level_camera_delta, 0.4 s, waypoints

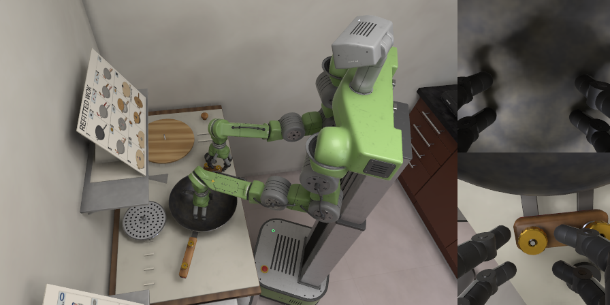R -16 1226 913, 0 100 0, -96 0 28, 37, tips 19 -27 147, 18 26 147, -18 25 146, -18 -25 147. L -87 1297 715, 0 100 0, 16 0 99, 71, tips 18 43 147, 18 -44 147, -18 -43 147, -18 43 147. Base. Camera 1327, 2 78 63, 100 -2 0

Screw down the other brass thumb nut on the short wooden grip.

R499484503500500500498t500501500i500500500m500501500r500500500 L503514498500500500498t500500500i500502500m500500501r500501501
